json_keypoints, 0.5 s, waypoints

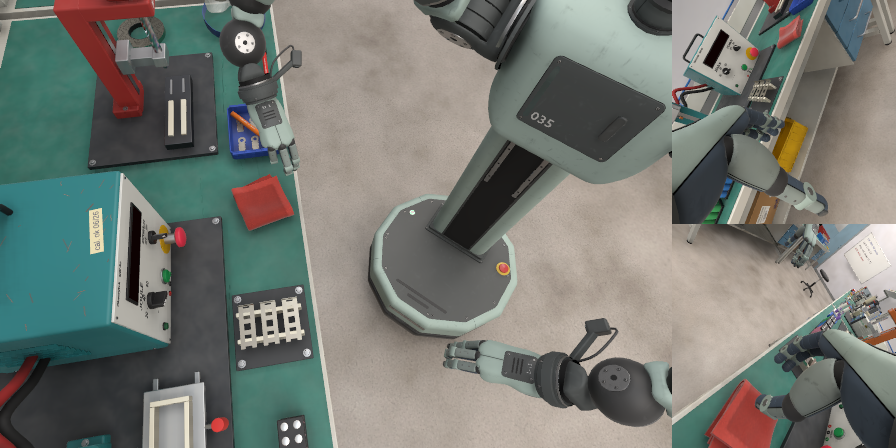R 343 -379 144, 3 7 -100, 51 85 8, 39, tips 12 13 104, 20 65 105, 5 66 105, -8 34 55. L 446 90 121, 0 -1 -100, -26 96 -1, 81, tips 13 10 103, 18 -89 104, 3 -89 105, -11 -90 102. Camera 637 -78 760, -35 -22 -91, -58 81 3
{"right": {"points": [338.7, -387.1, 263.6, 327.5, -404.3, 141.7, 358.1, -353.5, 146.2], "thumb": [12.2, 13.5, 104.3], "index": [20.1, 65.4, 105.4], "middle": [4.9, 65.8, 105.0], "ring": [-8.2, 33.6, 55.5]}, "left": {"points": [446.5, 91.5, 240.6, 433.1, 138.9, 120.2, 459.5, 41.9, 121.1], "thumb": [12.6, 10.3, 103.3], "index": [17.7, -89.0, 104.3], "middle": [3.4, -89.5, 105.3], "ring": [-10.6, -90.1, 102.1]}}

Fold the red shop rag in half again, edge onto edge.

{"done": true}
